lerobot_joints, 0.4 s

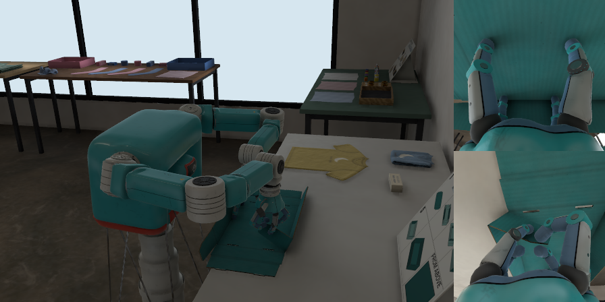R joints 89 44 -75 103 -88 87 127, 444 -118 65, 0 -1 -100, -64 77 -1, 6, tips 0 0 123, 19 0 91, 0 20 91, -19 0 91. L joints 83 39 -78 121 -97 85 53, 340 86 12, 0 0 -100, 70 -71 0, 126, tips 0 73 123, 72 0 123, 0 -72 123, -73 0 123. Torso joints 346. Base. Camera 689 -1295 781, -28 89 -35, 96 28 -4
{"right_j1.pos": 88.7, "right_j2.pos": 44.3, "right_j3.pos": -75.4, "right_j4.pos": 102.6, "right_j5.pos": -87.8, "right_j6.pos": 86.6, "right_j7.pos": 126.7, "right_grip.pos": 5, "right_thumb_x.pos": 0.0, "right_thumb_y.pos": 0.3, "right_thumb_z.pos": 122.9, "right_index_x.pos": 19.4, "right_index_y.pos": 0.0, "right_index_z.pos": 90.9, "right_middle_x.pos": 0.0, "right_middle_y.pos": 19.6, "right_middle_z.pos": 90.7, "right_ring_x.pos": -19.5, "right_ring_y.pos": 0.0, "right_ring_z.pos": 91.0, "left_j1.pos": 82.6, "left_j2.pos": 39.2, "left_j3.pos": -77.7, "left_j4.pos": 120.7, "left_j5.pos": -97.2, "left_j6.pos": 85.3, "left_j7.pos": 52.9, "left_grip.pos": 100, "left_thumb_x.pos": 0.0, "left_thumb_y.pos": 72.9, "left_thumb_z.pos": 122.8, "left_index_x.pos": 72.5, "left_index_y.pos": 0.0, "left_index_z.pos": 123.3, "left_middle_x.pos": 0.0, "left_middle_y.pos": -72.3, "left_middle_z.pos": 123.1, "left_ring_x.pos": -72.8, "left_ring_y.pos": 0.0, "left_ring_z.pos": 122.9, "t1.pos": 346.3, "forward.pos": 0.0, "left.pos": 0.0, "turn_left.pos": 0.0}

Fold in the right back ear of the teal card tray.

{"right_j1.pos": 89.5, "right_j2.pos": 40.5, "right_j3.pos": -75.6, "right_j4.pos": 98.0, "right_j5.pos": -87.8, "right_j6.pos": 86.7, "right_j7.pos": 130.2, "right_grip.pos": 4, "right_thumb_x.pos": 0.0, "right_thumb_y.pos": 0.7, "right_thumb_z.pos": 122.7, "right_index_x.pos": 19.5, "right_index_y.pos": 0.0, "right_index_z.pos": 90.8, "right_middle_x.pos": 0.0, "right_middle_y.pos": 19.8, "right_middle_z.pos": 90.6, "right_ring_x.pos": -19.5, "right_ring_y.pos": 0.0, "right_ring_z.pos": 91.6, "left_j1.pos": 81.0, "left_j2.pos": 38.8, "left_j3.pos": -78.8, "left_j4.pos": 119.3, "left_j5.pos": -97.5, "left_j6.pos": 84.3, "left_j7.pos": 52.0, "left_grip.pos": 92, "left_thumb_x.pos": 0.0, "left_thumb_y.pos": 63.7, "left_thumb_z.pos": 125.6, "left_index_x.pos": 54.7, "left_index_y.pos": 0.0, "left_index_z.pos": 128.5, "left_middle_x.pos": 0.0, "left_middle_y.pos": -58.9, "left_middle_z.pos": 127.0, "left_ring_x.pos": -69.9, "left_ring_y.pos": 0.0, "left_ring_z.pos": 124.0, "t1.pos": 345.4, "forward.pos": 0.1, "left.pos": 0.0, "turn_left.pos": 0.0}
